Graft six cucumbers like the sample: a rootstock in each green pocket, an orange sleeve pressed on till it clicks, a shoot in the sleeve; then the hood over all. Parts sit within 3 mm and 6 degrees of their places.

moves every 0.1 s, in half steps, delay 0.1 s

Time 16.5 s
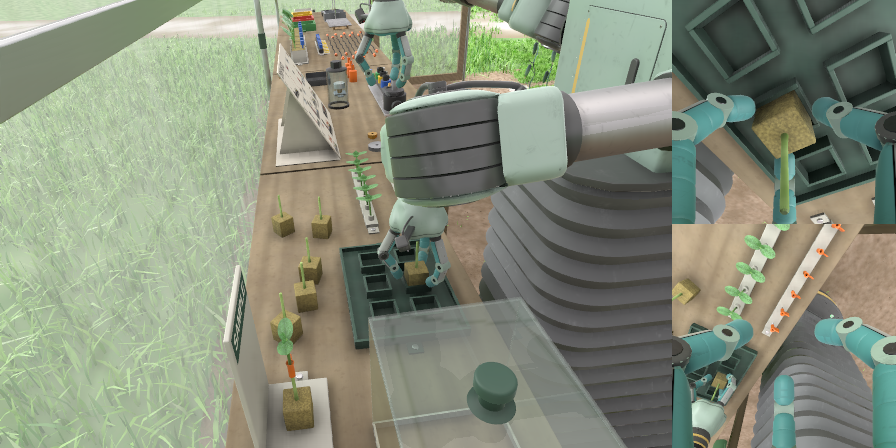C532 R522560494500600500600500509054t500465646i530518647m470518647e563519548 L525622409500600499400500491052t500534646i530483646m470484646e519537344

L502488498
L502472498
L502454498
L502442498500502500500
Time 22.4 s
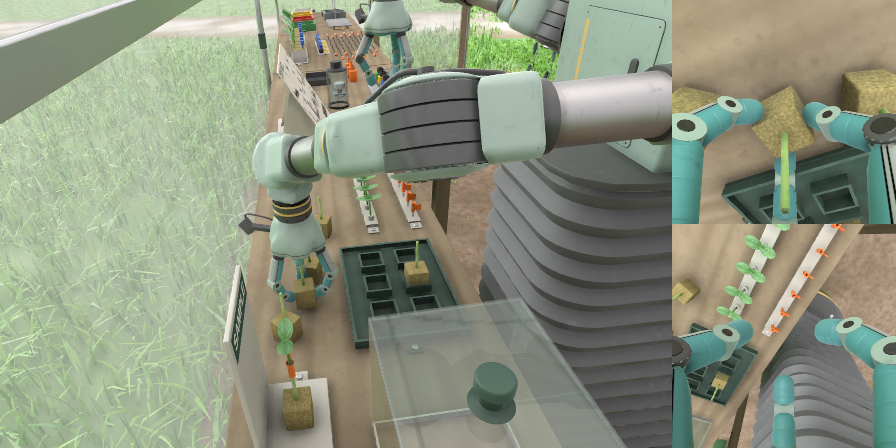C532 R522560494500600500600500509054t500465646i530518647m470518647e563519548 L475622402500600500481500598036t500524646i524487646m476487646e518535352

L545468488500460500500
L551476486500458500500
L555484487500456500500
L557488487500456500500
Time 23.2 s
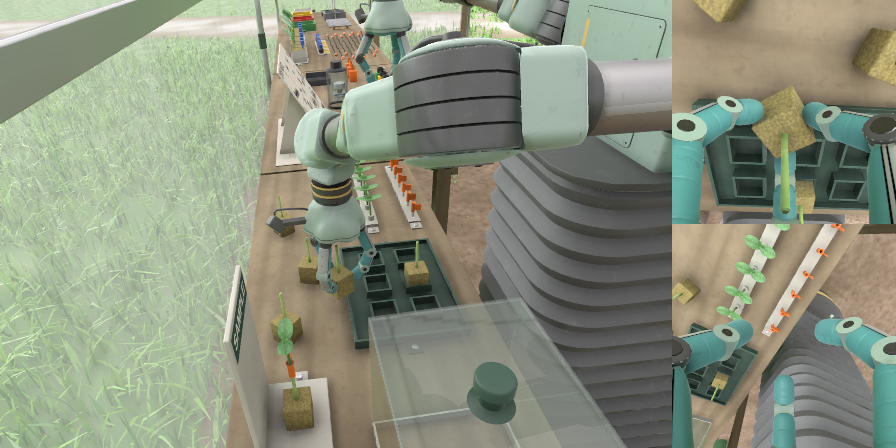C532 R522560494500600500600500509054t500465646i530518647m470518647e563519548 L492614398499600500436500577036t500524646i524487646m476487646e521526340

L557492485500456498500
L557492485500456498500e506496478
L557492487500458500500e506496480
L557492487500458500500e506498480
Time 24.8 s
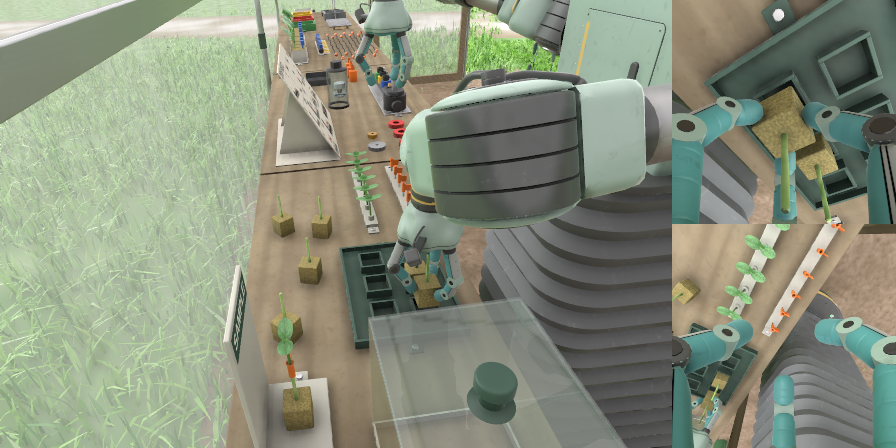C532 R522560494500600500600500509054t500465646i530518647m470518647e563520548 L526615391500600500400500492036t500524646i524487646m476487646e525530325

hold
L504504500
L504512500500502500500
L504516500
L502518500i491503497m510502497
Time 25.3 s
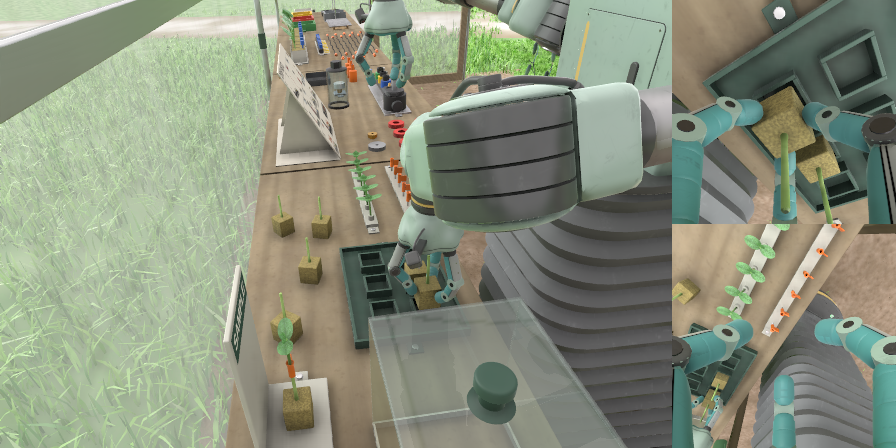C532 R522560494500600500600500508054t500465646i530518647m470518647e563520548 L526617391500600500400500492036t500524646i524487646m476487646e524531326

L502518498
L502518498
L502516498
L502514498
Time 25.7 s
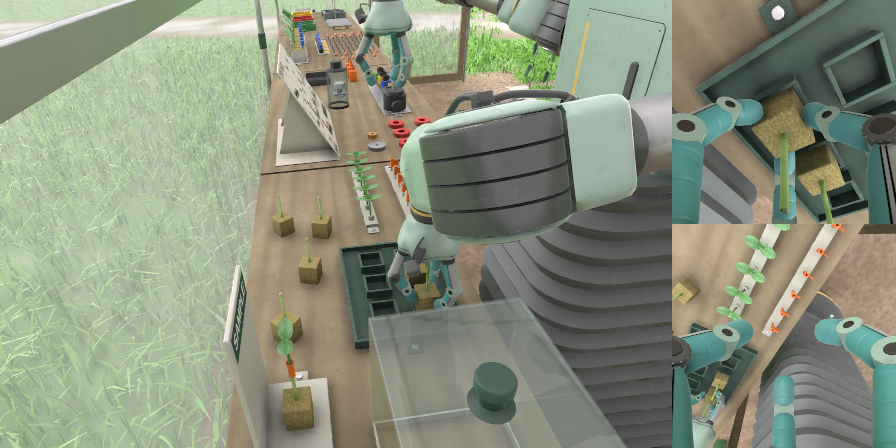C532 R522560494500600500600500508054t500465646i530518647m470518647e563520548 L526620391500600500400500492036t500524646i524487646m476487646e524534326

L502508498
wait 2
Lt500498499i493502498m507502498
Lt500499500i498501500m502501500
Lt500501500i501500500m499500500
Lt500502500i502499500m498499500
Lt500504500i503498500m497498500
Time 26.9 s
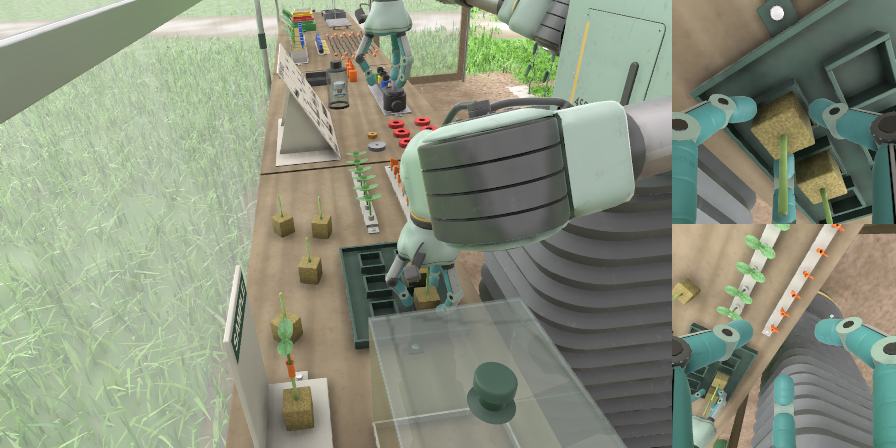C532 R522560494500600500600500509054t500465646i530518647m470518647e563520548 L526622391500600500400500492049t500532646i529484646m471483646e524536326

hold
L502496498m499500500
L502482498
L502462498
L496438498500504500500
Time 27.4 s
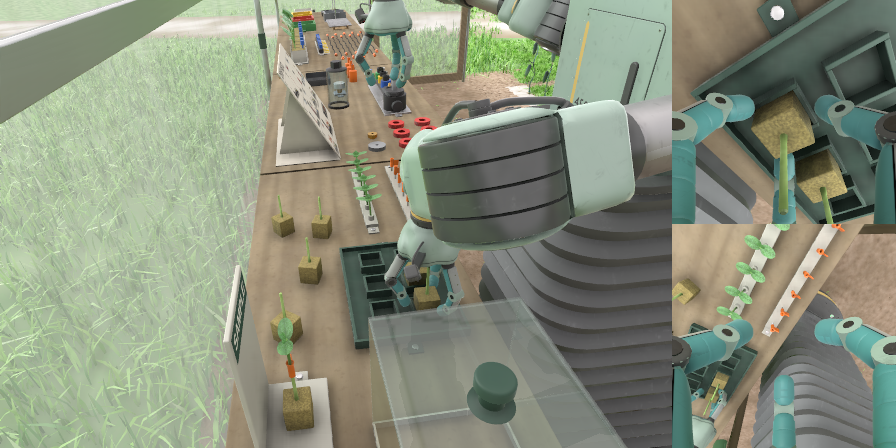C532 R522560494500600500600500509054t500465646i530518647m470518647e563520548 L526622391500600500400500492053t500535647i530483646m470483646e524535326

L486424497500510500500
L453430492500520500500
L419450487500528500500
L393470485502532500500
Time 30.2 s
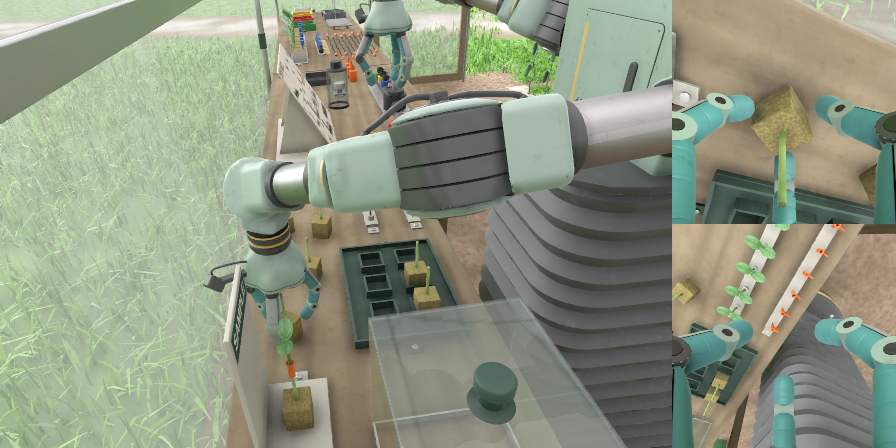C532 R522560494500600500600500509054t500465646i530518647m470518647e563520548 L468624383500600500417500556053t500535647i530483646m470483646e520538341

hold
Lt500495500i496502500m503502500
Lt500487500i490506500m510505500
Lt500488500m510505500
Lt500497499i496502499m504502499
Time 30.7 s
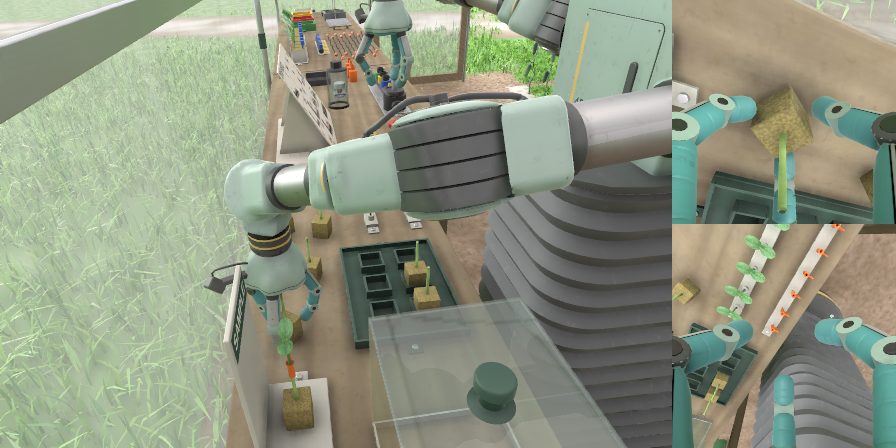C532 R522560494500600500600500509054t500465646i530518647m470518647e563520548 L468624383500600500417500556046t500530647i527485647m472484646e520538341

Lt500497498i493503497m507504497
L502498498t500496497i492504496m508504496
Lt500494498i491504497m509504497
Li491504497m509504497
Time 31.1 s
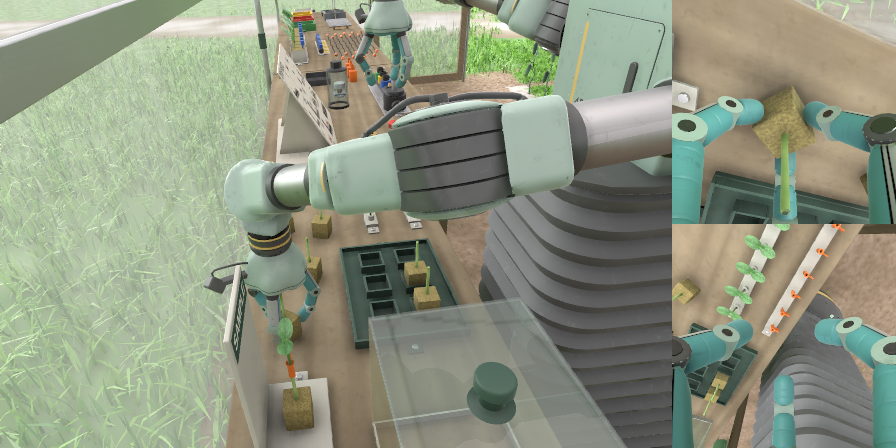C532 R522560494500600500600500509054t500465646i530518647m470518647e563520548 L468624383500600500417500556037t500525646i524487646m475487646e520538341

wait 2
L504480498500498500500
L510462499500492500500
L534448503500478500500
L566448508500466500500
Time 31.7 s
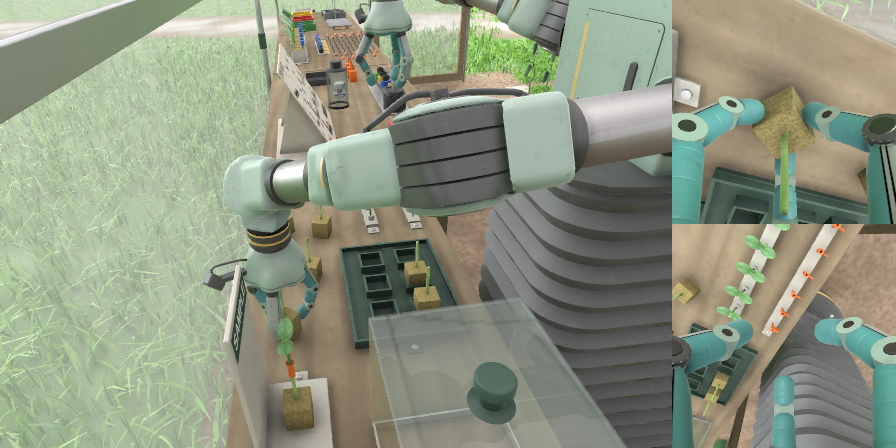C532 R522560494500600500600500509054t500465646i530518647m470518647e563520548 L469621383500600500416500555036t500524646i524488646m476487646e520537341

L594460510500458500500
L607470513500456500500
L615480514500456498500e513474461
L615482516500456498500e510478471
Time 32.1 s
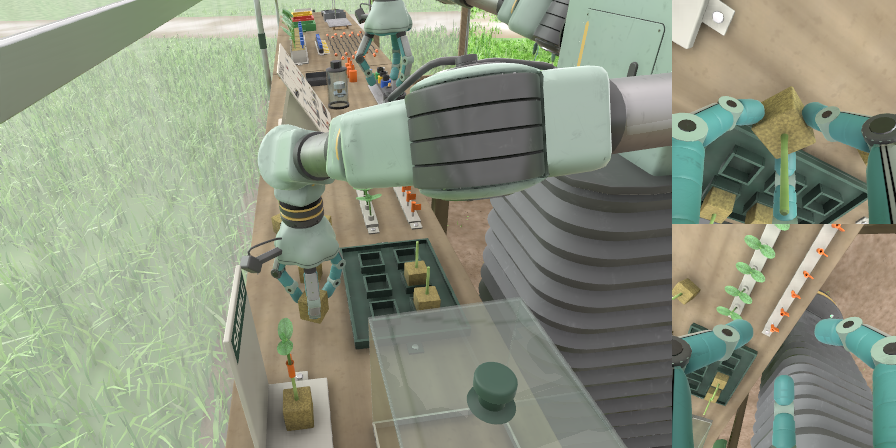C532 R522560494500600500600500509054t500465646i530518647m470518647e563520548 L483614385499600500406499534036t500524646i524488646m476487646e522529332

L611486515500454498500
L603496515500456498500
L577512511500462498500
L546522504500470498500
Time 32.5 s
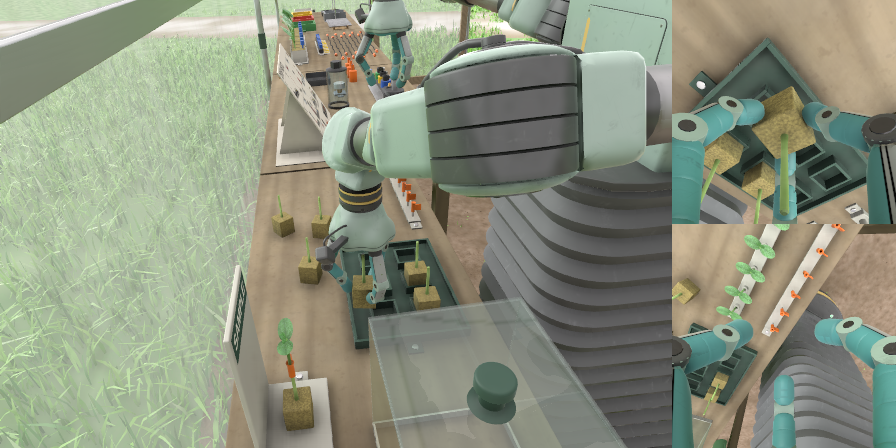C532 R522560494500600500600500509054t500465646i530518647m470518647e563519548 L503612389500600500400500506036t500524646i524488646m476487646e524526327

L520520500500480500500
Li490503497m510503497
hold
hold
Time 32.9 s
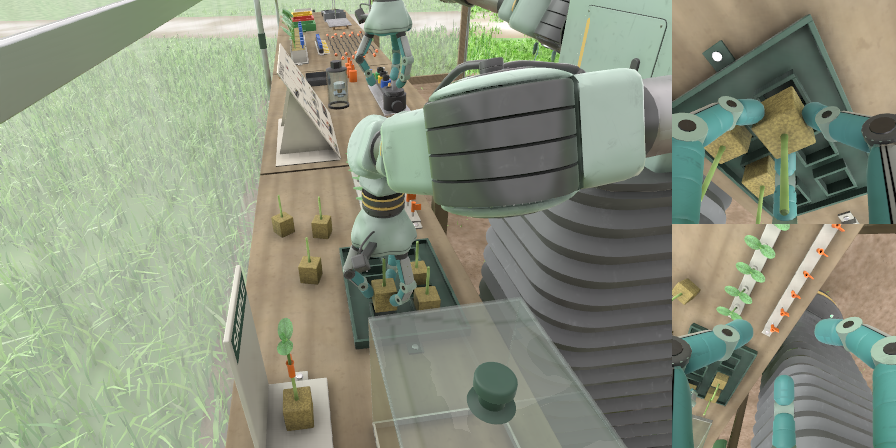C532 R522560494500600500600500509054t500465646i530518647m470518647e563519548 L509615389500600500400500492036t500524646i523488646m476487646e524529326

L502504500
L502512500
L502518498
L500518498
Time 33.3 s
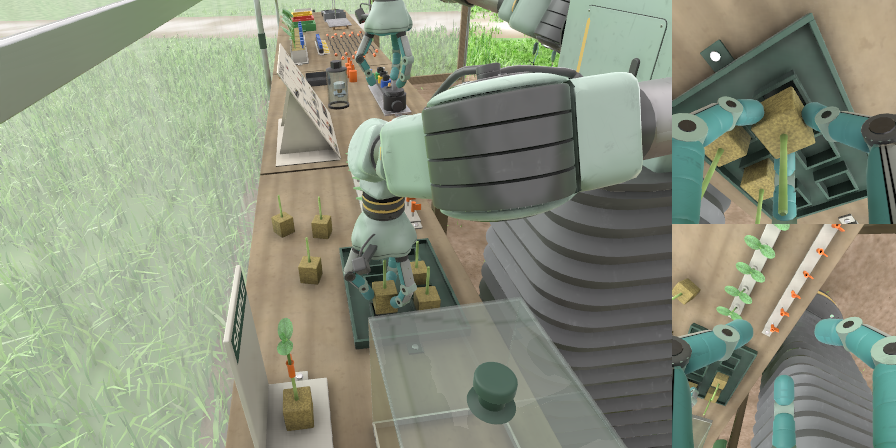C532 R522560494500600500600500509054t500465646i530518647m470518647e563519548 L509617390500600500400500492036t500524646i523487646m476487646e524530326

L500518498
L502518498
L504516498
L504512498
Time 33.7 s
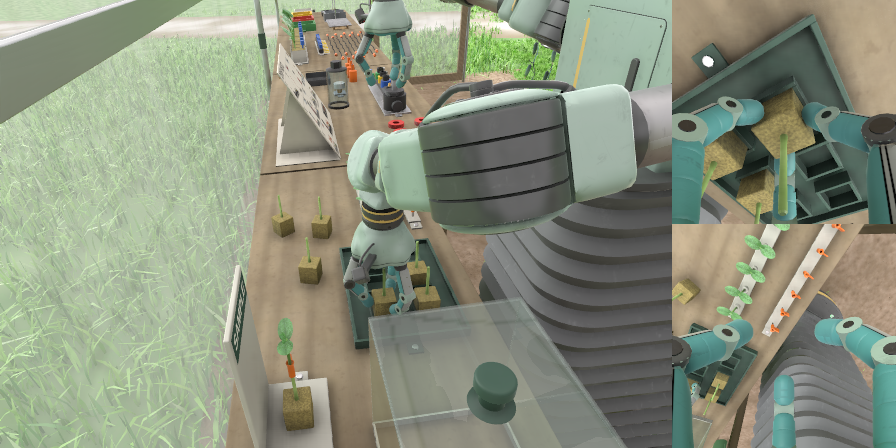C532 R522560494500600500600500509054t500465646i530518647m470518647e563519548 L509620389500600500400500492036t500524646i523487646m476487646e524532327

L502506498
L502502498
hold
hold
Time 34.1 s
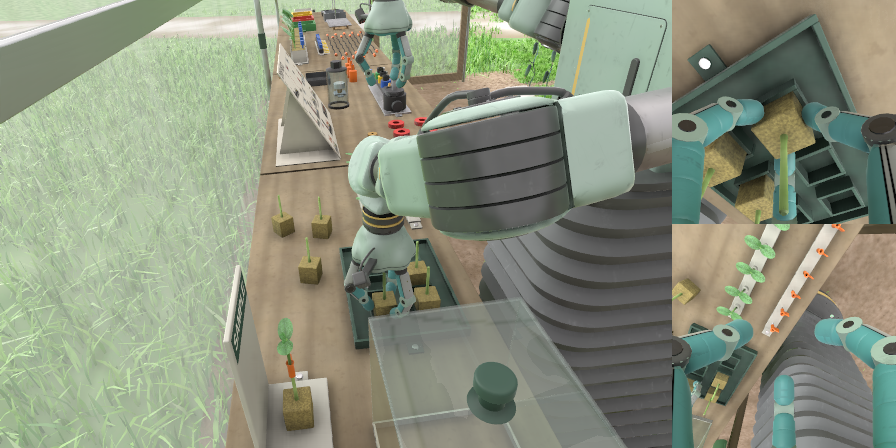C532 R522560494500600500600500509054t500465646i530518647m470518647e563519548 L509622389500600500400500492036t500524646i523487646m476487646e524534327

hold
hold
L502500498
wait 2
Lt500498500i495501499m505501499
Lt500500501i499500500m500500501
Lt500502500i501499500m499499500
Lt500503500i502499500m498499500
Lt500504499i503498499m497498499
Lt500508500i506496500m494496500
Lt500507500
Lt500506501i503497501m497498501
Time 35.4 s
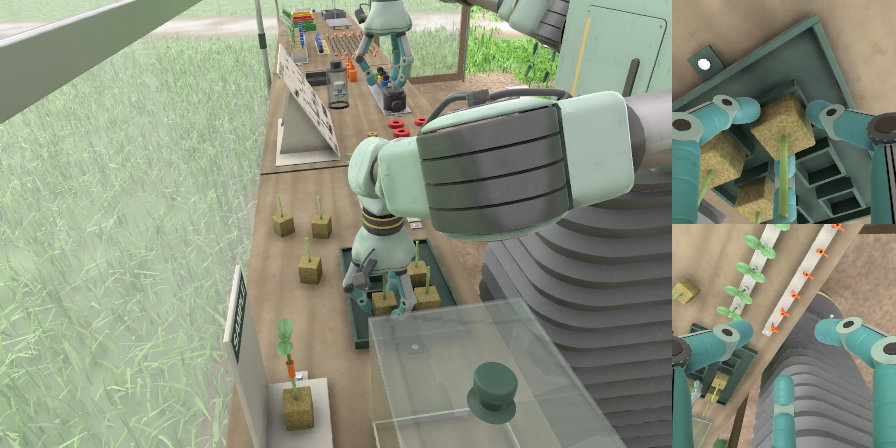C532 R522560494500600500600500509054t500465646i530518647m470518647e563519548 L509622389500600500400500492045t500529646i527485646m472485646e524534327

hold
hold
R497502494 L502490498
R485510489500498500500 L502474498
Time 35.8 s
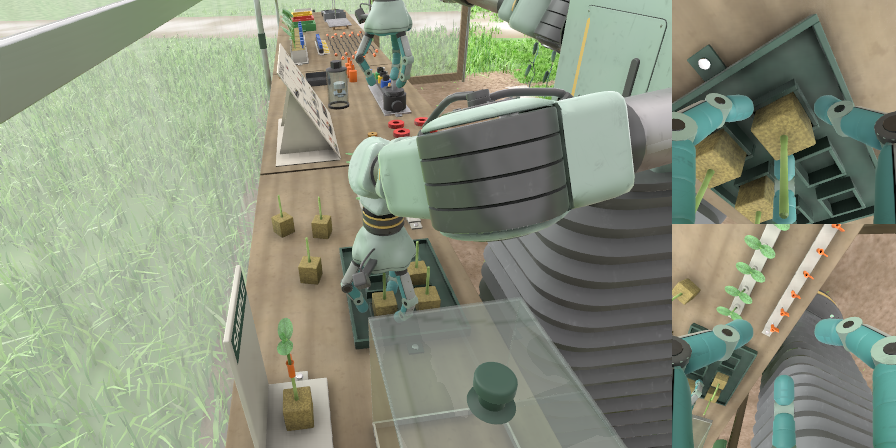C532 R522560494500600500600500509054t500465646i530518647m470518647e563519548 L509622389500600500400500492054t500535647i530482647m469483647e524534327

R466522479500496500500 L502450498
R446534469500494500500 L502426498
R431544460500494502500 L505408492
R419552455500494502500 L508396481
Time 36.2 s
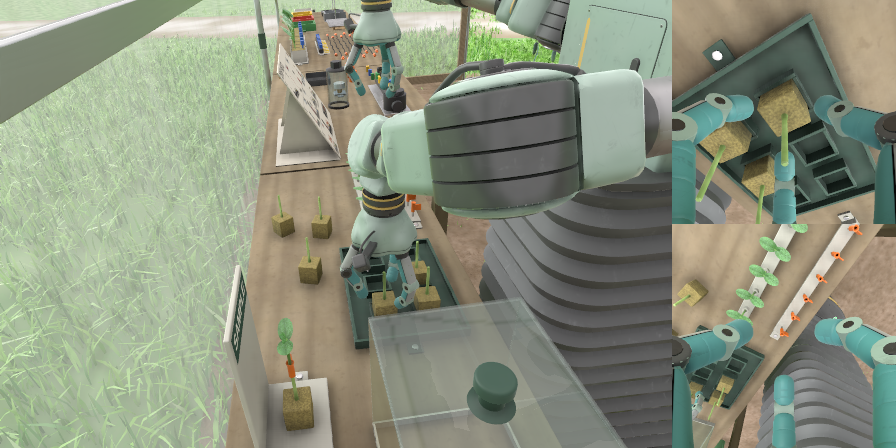C532 R515565490501600500599499511054t500465646i530518647m470518647e558520546 L509613389500600500400500492054t500535647i530482647m469483647e524529326

R416558453500494502500 L517394463
R414560451500494500500 L525400444
R412560450502494502500 L532412426
R412558450502494502500 L537426413e561448421
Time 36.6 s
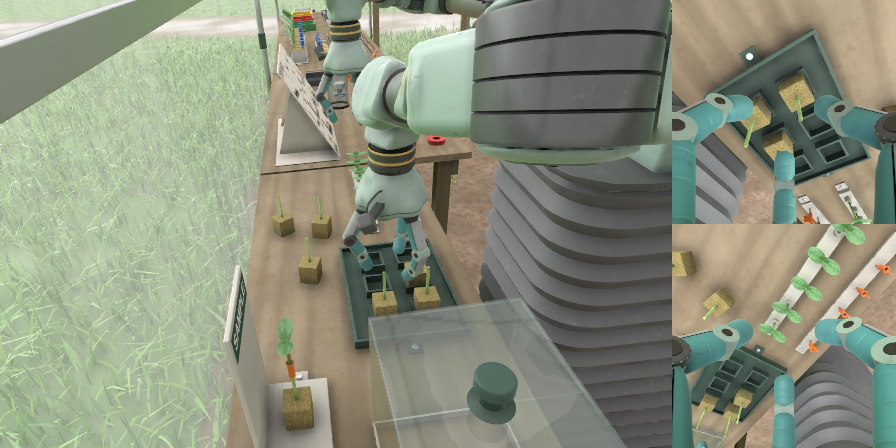C532 R498576481501600499599499515054t500465646i530518647m470518647e544523537 L512594382499600500400499492054t500535647i530482647m469483647e529516319

R412558450500494502500 L540438405e569456418
R412558452500494502500 L542444403
R412558452500494502500 L542446403
R412558452500494502500 L542446401
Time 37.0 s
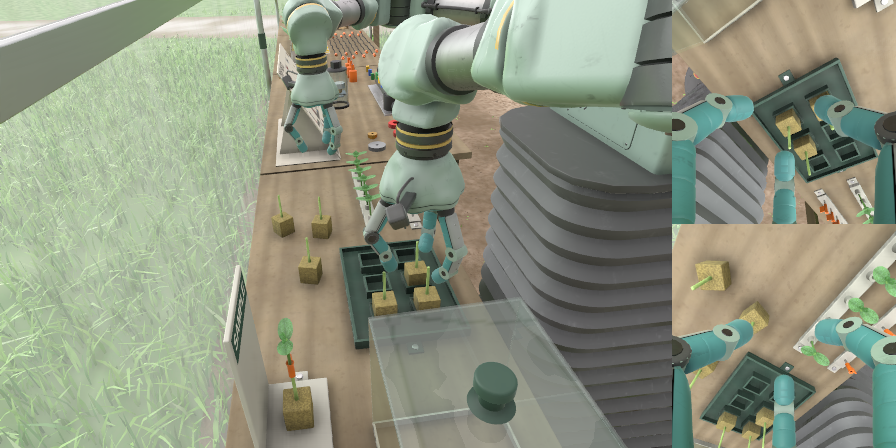C532 R482588473501600500598499519054t500465646i530518647m470518647e532528525 L519583365499600500400499492054t500535647i530482647m469483647e542507303

R415556455500494502500 L542446401
R421552457500494502500 L542444401
R435542464500494502500 L542444403
R450532474500494502500 L542446403
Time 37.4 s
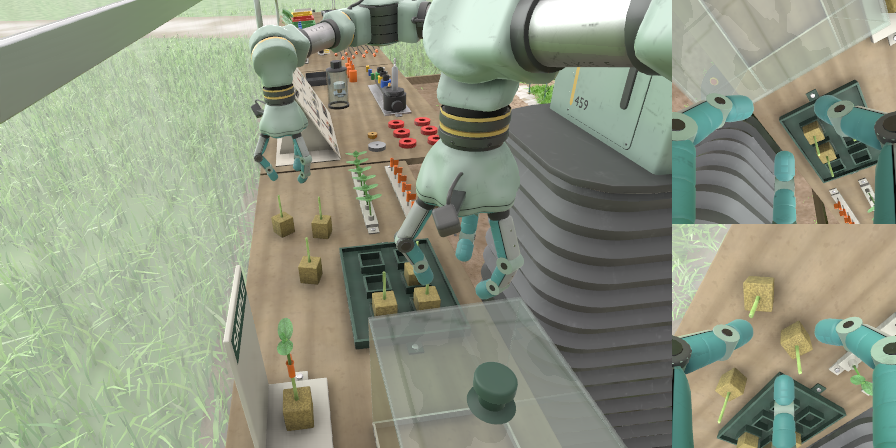C532 R466598464501600500597499523054t500465646i530518647m470518647e521534510 L526573347499600500400499492054t500535647i530482647m469483647e560504288

R469520485500494502500 L540448409
R487508493 L537450415
L532458430
L525468446e548504482
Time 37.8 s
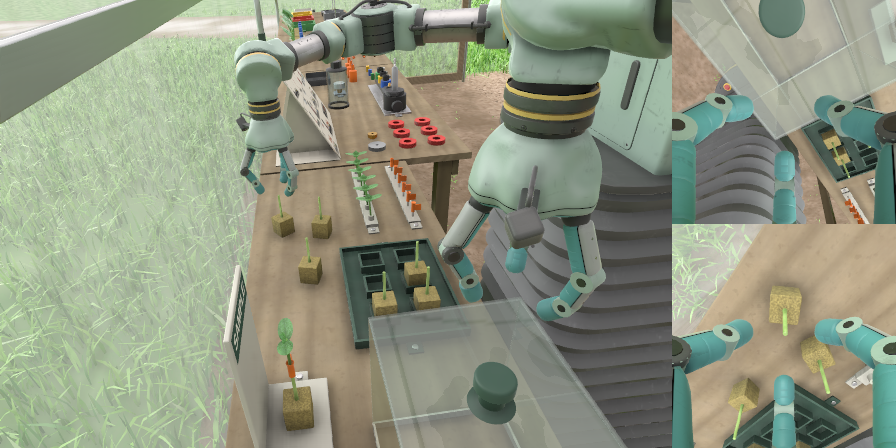C532 R460602461500600500597500526054t500465646i530518647m470518647e517536502 L533564330499600501400499492054t500535647i530482647m469483647e579506278

L515478467e527498492
L507488485
hold
hold
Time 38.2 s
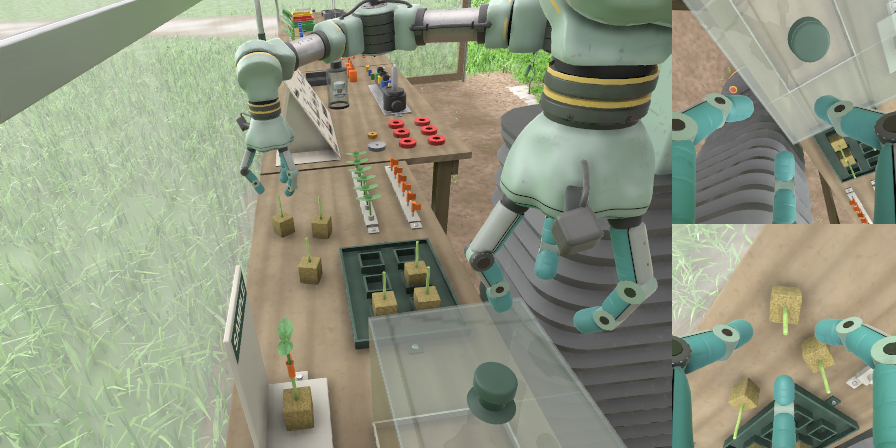C532 R460602461500600500597500526054t500465646i530518647m470518647e517536502 L536561323500600500400500492054t500535647i530482647m469483647e586507275

hold
hold
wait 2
L502496504
hold
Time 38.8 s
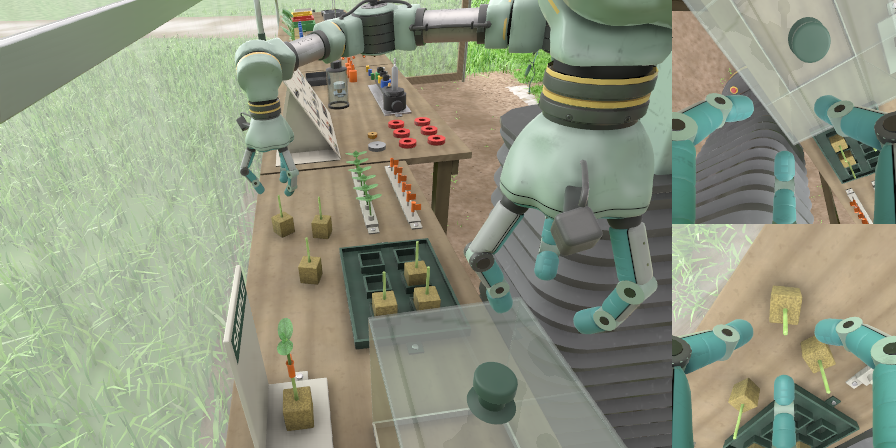C532 R460602461500600500597500526054t500465646i530518647m470518647e517536502 L536561323500600500400500492054t500535647i530482647m469483647e586507275

L502496504
hold
hold
R502512504500486500500
R499526506500470500500
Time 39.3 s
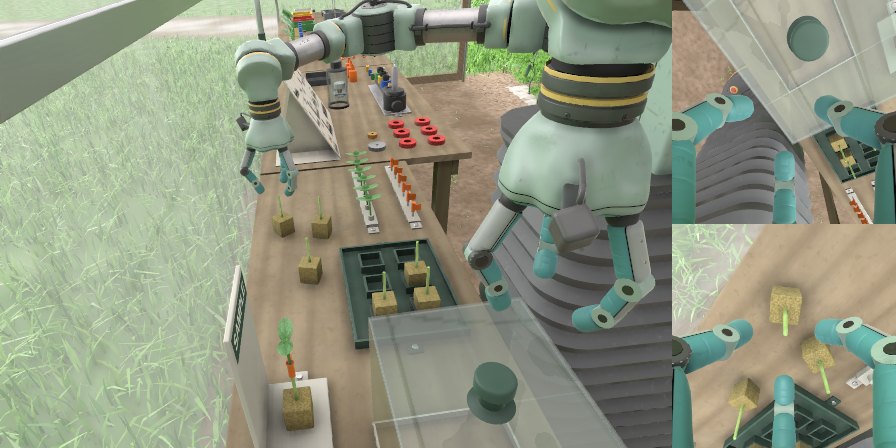C532 R460602461500600500597500526054t500465646i530518647m470518647e517536502 L535561324500600500400500492054t500535647i530482647m469483647e586507275

R499538506500460500500
R500540504500458502500 L502496502
R502542502500458502500
R502544502500460502500
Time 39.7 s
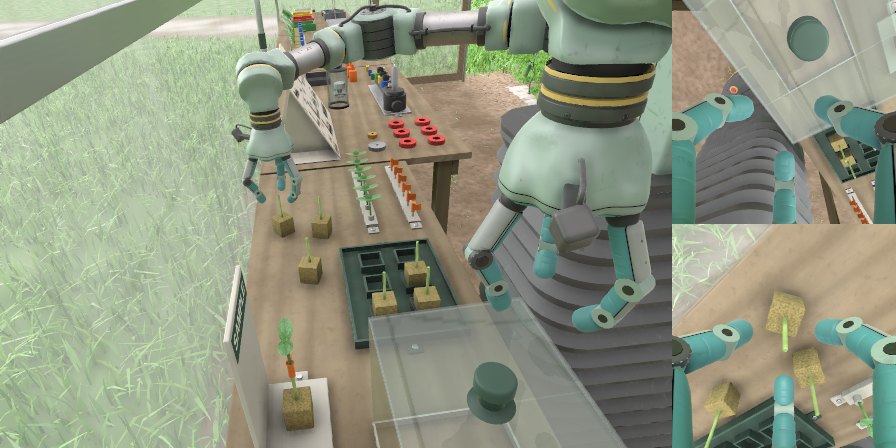C532 R459608462500600500589500546054t500465646i530518647m470518647e517539501 L535561324500600500400500492054t500535647i530482647m469483647e586507275

R504548502500472500500
R504552502500484500500
R502552500
R502544500
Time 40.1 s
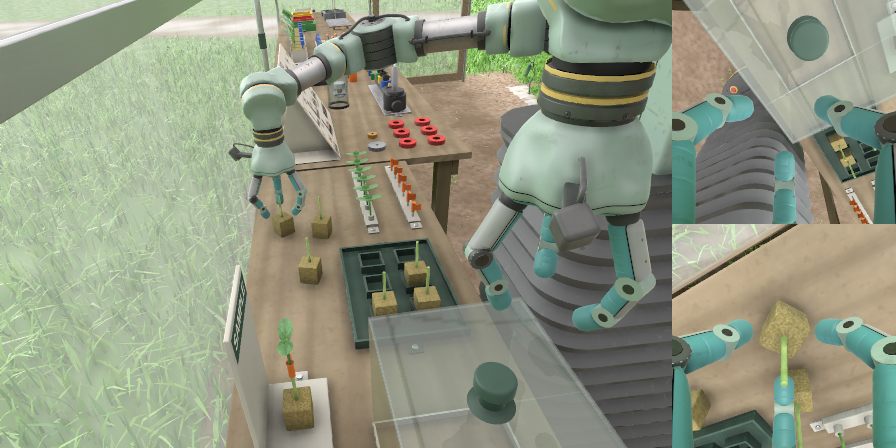C532 R460617462500600500578500562054t500465646i530518647m470518647e517544501 L535560324500600500400500492054t500535647i530482647m469483647e586506275

R502526500
R502510502
hold
hold
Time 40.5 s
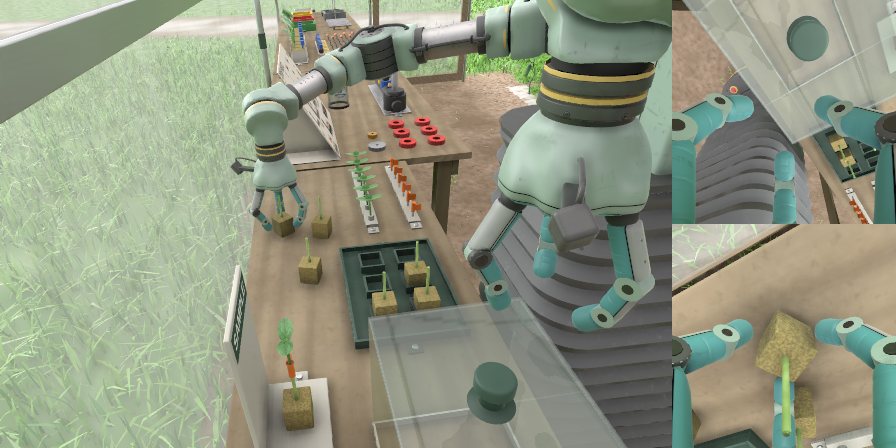C532 R459624462500600500578500563054t500465646i530518647m470518647e517548499 L535560324500600500400500492054t500535647i530482647m469483647e586506275

hold
Rt500507501i492495500m508495500
Rt500511501i489494500m511494500
Rt500512500
Rt500503499i496497498m504497498
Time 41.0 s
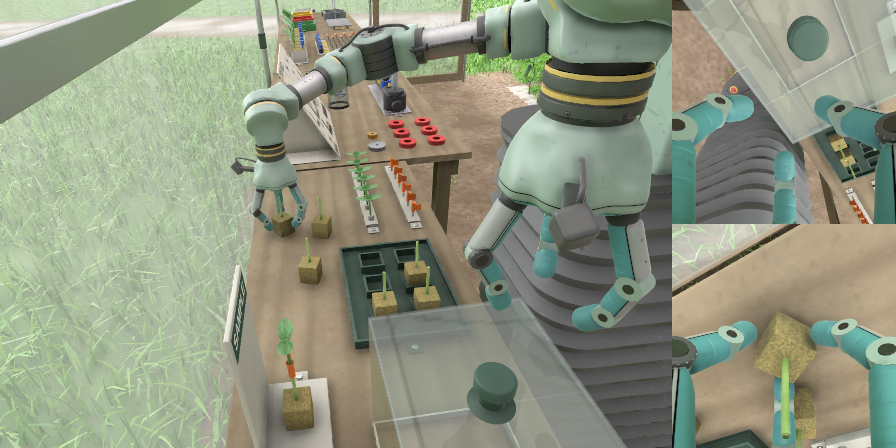C532 R459624462500600500578500563043t500470647i525515647m475515647e517548499 L535560324500600500400500492054t500535647i530482647m469483647e586506275

Rt500502498i492496496m508496496
Rt500502498
hold
hold
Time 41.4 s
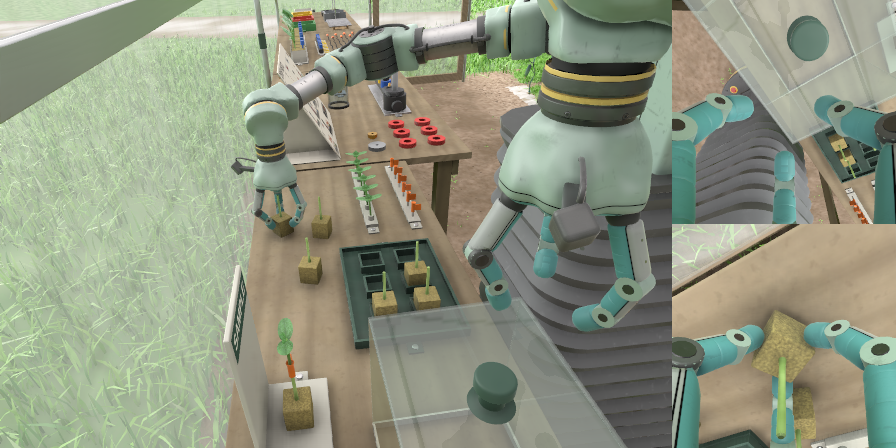C532 R459624462500600500578500563037t500474646i524512646m476512646e517548499 L535560324500600500400500492054t500535647i530482647m469483647e586506275

R504480500
R506464497500504500500
R522452480500512500500
R540452457500518500500
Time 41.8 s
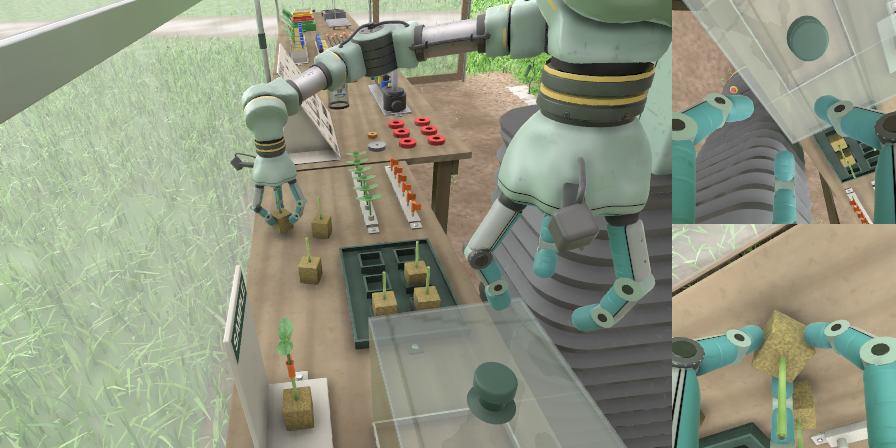C532 R460620461500600500579500561037t500474646i524512646m476512646e517546500 L535560324500600500400500492054t500535647i530482647m469483647e586506275

R562464435500522500500
R573474420500524500500i492498497
R580486412500524500500
R580488410498524500500
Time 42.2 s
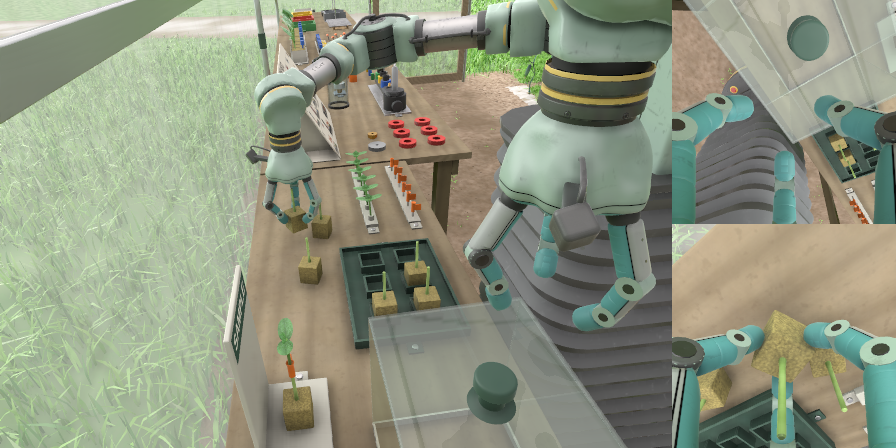C532 R471614449499600500587500550037t500474646i524512646m476512646e518543501 L535560324500600500400500492054t500535647i530482647m469483647e586506275

R580490410498524500500i493498498
R580488412500524498500
R580488410500524498500
R580488412500524500500
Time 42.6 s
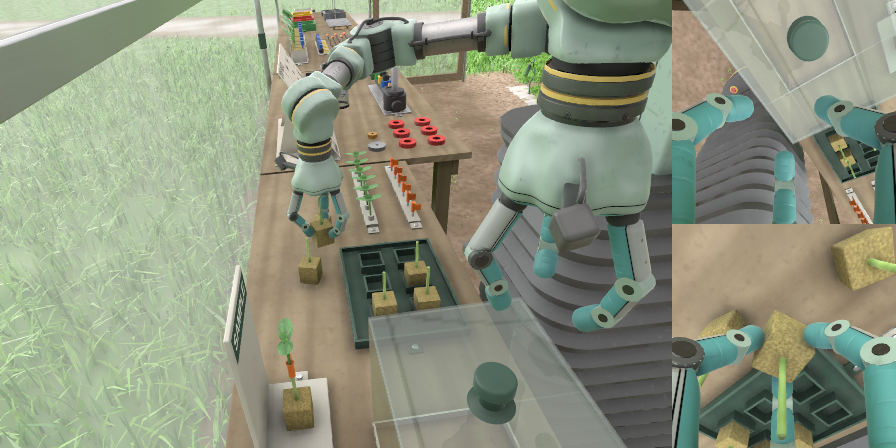C532 R485613432500600500593500536037t500474646i524512646m476512646e516544496 L535560324500600500400500492054t500535647i530482647m469483647e586506275

R582490413498524500500m508498498
R579490414498524500500
R575494418498524498500
R566502427500524498500m508498497
